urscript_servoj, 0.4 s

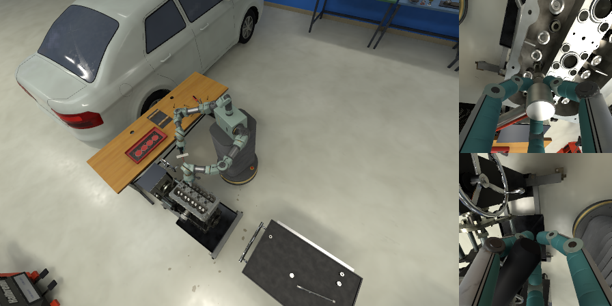R joints 80 41 -79 111 109 -115 -54, 522 -194 899, 23 -3 -97, -91 34 -23, 5, tips 0 -12 147, 9 5 147, -9 5 146. L joints 94 27 -88 72 117 -107 -33, 649 192 961, 20 4 -98, 35 93 11, 15, tips 0 21 146, 11 -5 145, -13 -5 145. Torso joints 321. Base. Camera 649 961 2515, -25 -43 -87, -78 62 -9
servoj([1.4007, 0.7096, -1.3727, 1.9314, 1.9087, -2.0078, -0.9493]) # right
rq_move(246) # right
set_thumb([0.000, -0.012, 0.147]) # right
set_index([0.009, 0.005, 0.147]) # right
set_middle([-0.009, 0.005, 0.146]) # right
servoj([1.6488, 0.4743, -1.5395, 1.2505, 2.0385, -1.8669, -0.5742]) # left
rq_move(228) # left
set_thumb([0.000, 0.021, 0.146]) # left
set_index([0.011, -0.005, 0.145]) # left
set_middle([-0.013, -0.005, 0.145]) # left
set_torso([0.321])
set_base([0.000, 0.000, 0.0000])

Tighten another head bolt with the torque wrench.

servoj([1.4815, 0.6539, -1.5472, 2.2242, 1.9431, -2.0015, -0.3390]) # right
rq_move(255) # right
set_thumb([0.000, -0.006, 0.145]) # right
set_index([0.009, 0.005, 0.146]) # right
servoj([1.6297, 0.4803, -1.4992, 1.2527, 2.0357, -1.9018, -0.8032]) # left
rq_move(209) # left
set_thumb([0.001, -0.014, 0.123]) # left
set_index([-0.018, 0.021, 0.113]) # left
set_middle([0.015, 0.015, 0.120]) # left
set_base([0.000, 0.000, -0.0003])
